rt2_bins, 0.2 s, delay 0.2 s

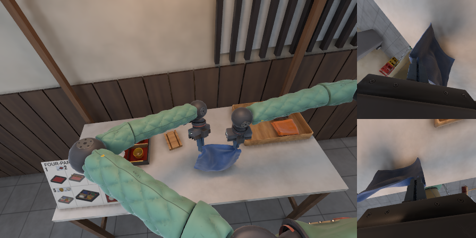R 586 115 1039, -1 0 -100, 0 -100 0, 4. L 585 294 1044, -47 0 -88, 57 -76 -31, 3. Base. Camera 46 353 1878, 67 4 -74, -6 -99 -10

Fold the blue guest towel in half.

0 148 128 112 128 128 128 254 149 128 112 128 128 128 255 128 128 128
